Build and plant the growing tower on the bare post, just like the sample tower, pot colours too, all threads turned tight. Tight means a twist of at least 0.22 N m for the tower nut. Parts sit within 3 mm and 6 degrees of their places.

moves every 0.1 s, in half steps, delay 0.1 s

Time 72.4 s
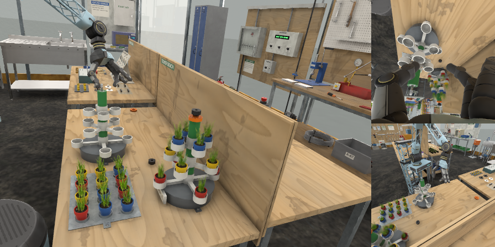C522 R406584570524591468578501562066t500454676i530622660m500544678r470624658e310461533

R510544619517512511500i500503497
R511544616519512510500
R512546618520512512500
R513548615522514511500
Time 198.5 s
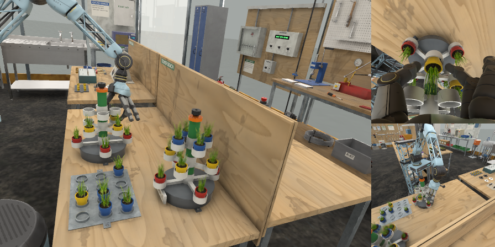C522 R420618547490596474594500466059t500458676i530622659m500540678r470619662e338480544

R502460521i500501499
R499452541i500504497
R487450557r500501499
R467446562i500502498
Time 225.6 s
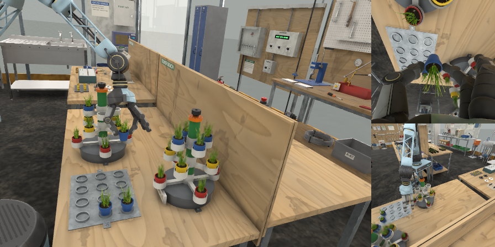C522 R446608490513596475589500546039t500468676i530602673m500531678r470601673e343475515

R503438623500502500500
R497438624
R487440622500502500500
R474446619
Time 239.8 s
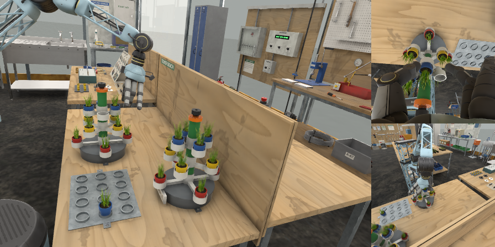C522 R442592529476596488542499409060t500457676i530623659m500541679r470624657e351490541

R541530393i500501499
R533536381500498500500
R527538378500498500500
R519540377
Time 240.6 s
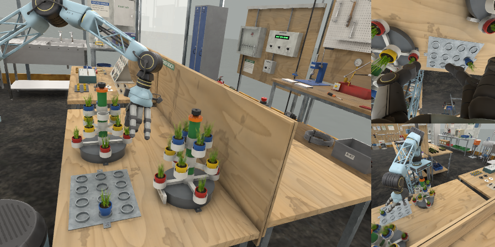C522 R454606483475596488545500410060t500457676i530625657m500541679r470624657e366500522

R506542377500496500500
R504546378
R500548378
R498550379
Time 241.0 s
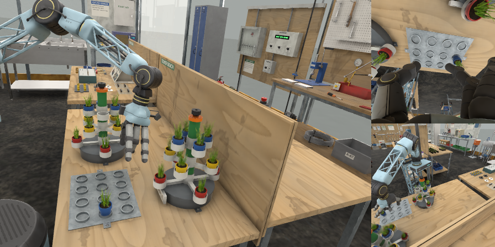C522 R455617453475596488546501411060t500457676i530625657m500541679r470625657e375509505

R495554383499498498500
R490562390
R481568404
R473568422
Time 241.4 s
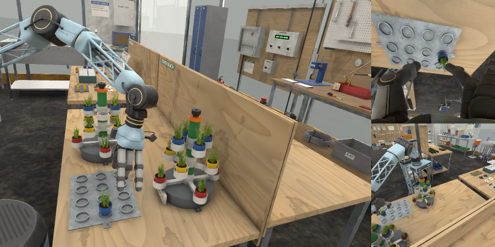C522 R454627432475596488547501412060t500457676i530625657m500541679r470625657e379516494

R469564449
R473556469
R483544489
R494530497
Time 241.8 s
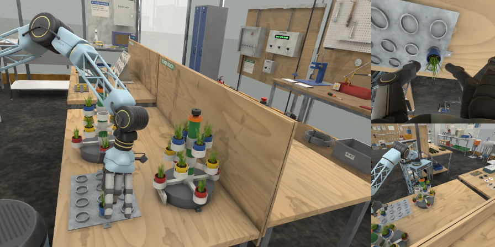C522 R448641419475596488547501412060t500457676i530625657m500541679r470625657e381521487

R500514500
hold
R498500501
hold
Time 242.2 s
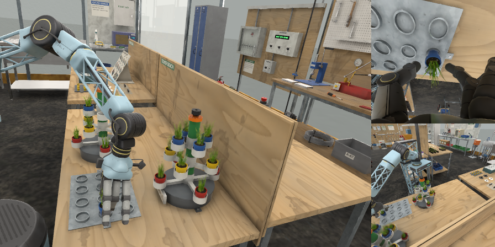C522 R447645419476596487547500412060t500457676i530625657m500541679r470625657e382523487

hold
R500506500
R500514500t500502500m500497500
R498520501t500501500m500499500
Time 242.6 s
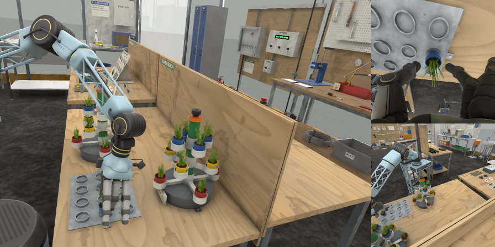C522 R447646419476596487547500412060t500457676i530625657m500541679r470625657e382523487

R498520501t500504499i500498502m500494499r500498502
R500516500t500502500i500500499m500498500r500500499
R500510500t500505500m500495500
R500504500t500507500i500500499m500495500
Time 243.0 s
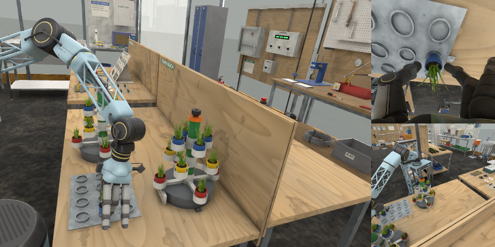C522 R447650419476596487547500412054t500460676i530623658m500537678r470623659e383525486

R498502501t500510500m500494500r500503497
Rt500505500m500494500
Rt500505500m500494500
Rt500501499m500497499r500504496
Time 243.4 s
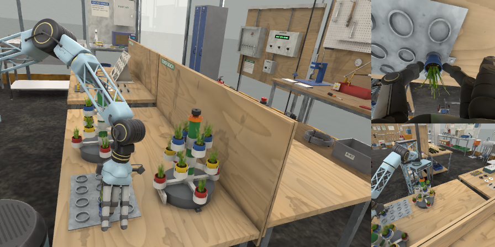C522 R447651419476596487547500412042t500467676i530619662m500532679r470620661e383525486

Rt500505499i500502498m500493498r500501499
R500496500i500498501m500492497r500497502
R501480502t500506499i500496503m500492498r500495504
R498460505i500496503r500496503
R493440522i500499501r500498501
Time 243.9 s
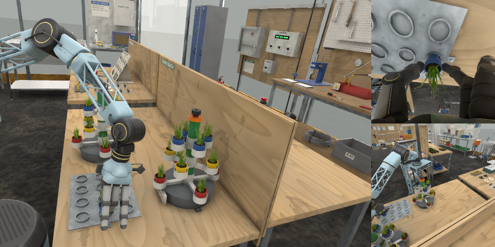C522 R447649419476596487547500412040t500467676i530614666m500530678r470614666e383525486

R486430541500502500500i500500499r500499500
R481422567500514500500
R474420584498526501500
R471422592499538503500i500494504r500505497
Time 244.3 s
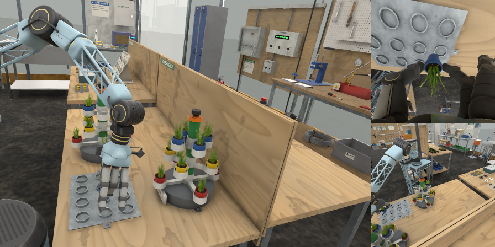C522 R444633429476596489541500409040t500468676i530610668m500531678r470606672e375510497

R471426592501548502500i500492505
R470430590501556502500
R470434590501562502500
R471436592501564502500i500496502
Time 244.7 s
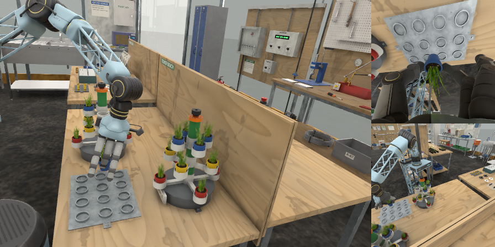C522 R438619446474596496512499401040t500468676i530604672m500531678r470609670e370501505

R471438587503566501500e461458547
R469438588503568501500
R468440591502568504500
R468440591502566504500
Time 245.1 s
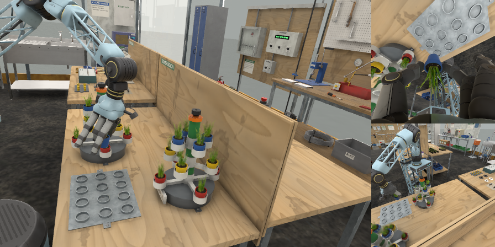C522 R432606465476597509465500406040t500468676i530601674m500531678r470610669e360491515

R469442593501564502500
R469442595501562502500
R466446599501558502500
R465456602503550501500
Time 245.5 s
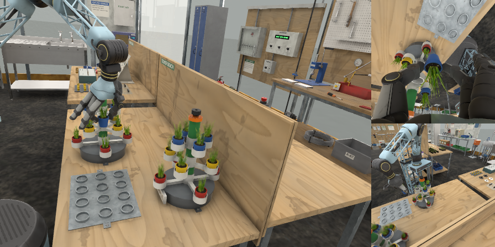C522 R426594485482596520426500433040t500468676i530600674m500531678r470610669e347480525

R467466601503538501500
R471486587501522502500
R479504567
R487518540500502500500
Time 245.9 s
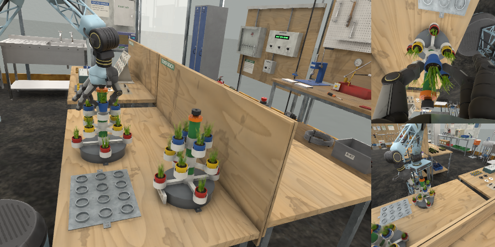C522 R419587506488596525410500457040t500468676i530600674m500531678r470610669e332471532

R493522517
R497516504
hold
R500500500
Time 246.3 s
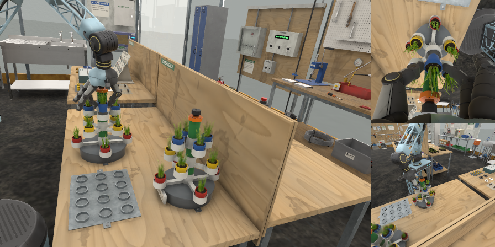C522 R417591511489596525409500458040t500468676i530600674m500531678r470610669e330471535

R500500500
hold
hold
R500504500
R500512500
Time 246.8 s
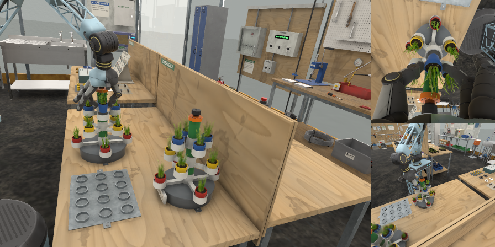C522 R417591511489596525409500458040t500468676i530600674m500531678r470610669e330471535

R500524500499500498500
R500530500
R498528501
R500522500t500504499m500494499r500501499
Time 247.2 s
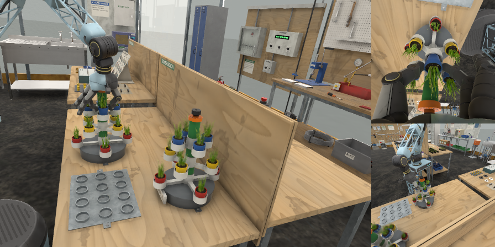C522 R417596511489596524409501458040t500468676i530600674m500531678r470610669e332472535

R500512500t500501500m500498500r500501500
R500506500t500499500m500501500
Rr500501499
Rt500499500m500501500
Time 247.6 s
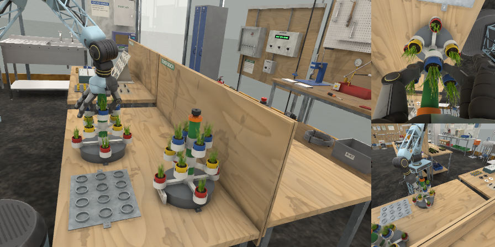C522 R417599511489596524409501458042t500466676i530600674m500532678r470609669e334473536

Rt500499500m500501500r500498501
Rt500496500m500503500
Rt500492500i500508495m500507500r500505497
Rt500491500i500515490m500508500r500511492
Rt500494500i500518488r500513490
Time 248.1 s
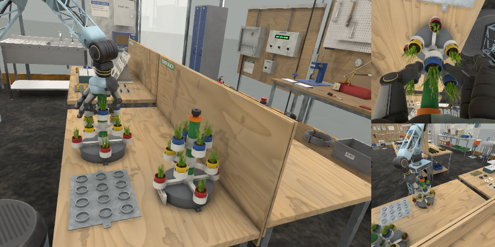C522 R417599511489596524409501458051t500462676i530604672m500537678r470611668e334473536

Ri500516489m500503500r500506495
R500496500i500511492r500505496
R501484497i500506495r500505496
R504470491r500505496
